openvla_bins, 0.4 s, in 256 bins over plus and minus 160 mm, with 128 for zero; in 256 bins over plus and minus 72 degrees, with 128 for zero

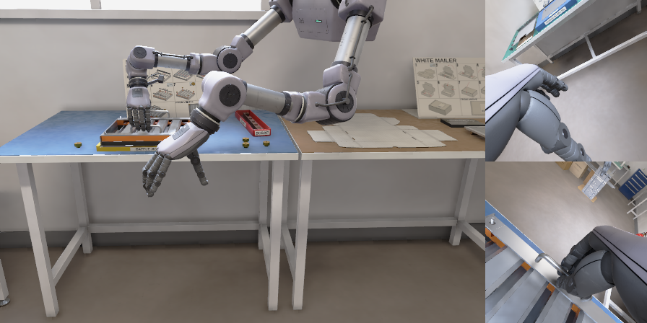R -337 -121 1394, 0 92 38, 21 38 -90, 0, tips 16 42 124, 21 57 125, 5 53 125, -11 55 121, -29 53 107. L -141 47 858, -1 94 34, 95 -10 29, 96, tips 15 12 123, 26 -105 124, 5 -106 125, -16 -106 122, -40 -102 103. Base. Camera 1225, 1 -94 -34

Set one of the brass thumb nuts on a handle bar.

128 128 128 128 128 128 58 128 117 129 129 135 128 128 136 129 127 136 128 125 139 130 128 128 128 128 128 128 255 128 128 128 128 128 128 128 128 128 128 128 128 128 128 128 128 128 128
